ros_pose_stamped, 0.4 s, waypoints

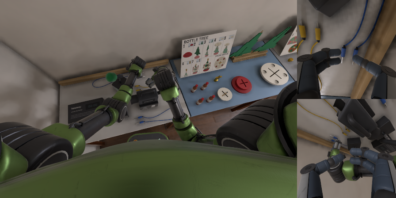R 463 -54 264, 31 38 -87, -78 63 0, 12, tips 0 -15 129, 12 16 130, -12 14 130. L 650 31 47, 1 1 -100, 98 22 1, 25, tips 0 22 130, 12 -20 131, -12 -20 131. Base. Camera 90 -6 895, 37 -3 -93, -9 -100 0
right_pose: {position: {x: 0.4629, y: -0.0536, z: 0.2641}, orientation: {x: -0.417, y: 0.873, z: 0.108, w: 0.228}}
right_gripper: {position: 0.0122}
right_thumb: {thumb_x: 0.0000, thumb_y: -0.0145, thumb_z: 0.1289}
right_index: {index_x: 0.0115, index_y: 0.0158, index_z: 0.1303}
right_middle: {middle_x: -0.0115, middle_y: 0.0137, middle_z: 0.1297}
left_pose: {position: {x: 0.6500, y: 0.0313, z: 0.0471}, orientation: {x: -0.625, y: -0.780, z: -0.009, w: 0.000}}
left_gripper: {position: 0.0248}
left_thumb: {thumb_x: 0.0000, thumb_y: 0.0218, thumb_z: 0.1296}
left_index: {index_x: 0.0115, index_y: -0.0201, index_z: 0.1308}
left_middle: {middle_x: -0.0115, middle_y: -0.0201, middle_z: 0.1308}
base: {forward: 0.0000, left: 0.0000, turn_left: 0.000}

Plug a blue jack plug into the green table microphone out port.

right_pose: {position: {x: 0.4595, y: -0.0575, z: 0.2654}, orientation: {x: -0.415, y: 0.875, z: 0.109, w: 0.223}}
right_gripper: {position: 0.0140}
right_thumb: {thumb_x: 0.0000, thumb_y: -0.0157, thumb_z: 0.1296}
right_index: {index_x: 0.0115, index_y: 0.0146, index_z: 0.1305}
right_middle: {middle_x: -0.0115, middle_y: 0.0149, middle_z: 0.1301}
left_pose: {position: {x: 0.6486, y: 0.0236, z: 0.0381}, orientation: {x: -0.643, y: -0.766, z: -0.013, w: -0.009}}
left_gripper: {position: 0.0249}
left_thumb: {thumb_x: 0.0000, thumb_y: 0.0211, thumb_z: 0.1296}
left_index: {index_x: 0.0115, index_y: -0.0204, index_z: 0.1309}
left_middle: {middle_x: -0.0115, middle_y: -0.0204, middle_z: 0.1309}
base: {forward: 0.0001, left: 0.0000, turn_left: 0.000}
